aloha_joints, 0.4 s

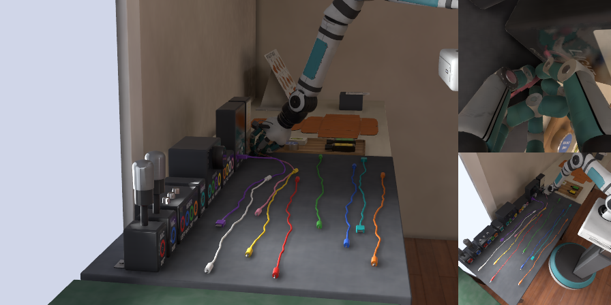R joints 24 71 86 11 -22 66, 705 -312 18, 60 -35 -71, -28 -93 22, 15, tips 0 -11 149, 15 -5 147, 9 14 147, -10 16 149, 21 7 101. Torso joints 813. Base. Camera 359 1984 519, 19 -96 -21, -98 -19 0
[0.426, 1.247, 1.492, 0.192, -0.376, 1.145, 0.10, 0.000, -0.011, 0.149, 0.015, -0.005, 0.147, 0.009, 0.014, 0.147, -0.010, 0.016, 0.149, 0.021, 0.007, 0.101, 0.813, 0.000, 0.000, 0.000]

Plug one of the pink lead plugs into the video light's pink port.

[0.426, 1.244, 1.500, 0.192, -0.376, 1.144, 0.19, 0.000, -0.022, 0.153, 0.015, -0.005, 0.147, 0.009, 0.013, 0.147, -0.016, 0.024, 0.152, 0.020, 0.007, 0.094, 0.812, 0.000, 0.000, 0.000]
